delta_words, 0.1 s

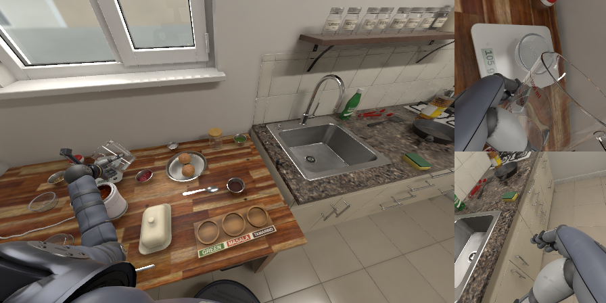R 576 364 66, -27 58 77, 96 18 20, 96, tips 15 -12 123, 21 106 124, 4 106 125, -13 107 122, -28 104 102. L -544 554 508, 32 33 89, 74 -68 -2, 96, tips 14 12 123, 21 -109 123, 3 -105 125, -13 -102 122, -28 -101 104. Base. Head 16 44. Camera 677, 0 69 72, 100 0 0

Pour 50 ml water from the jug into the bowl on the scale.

R right 0 L left 3 down 8 tipnear 2 tipright 8 close 6t504453502i498529506m501513501r500500500l500500500 B500500500
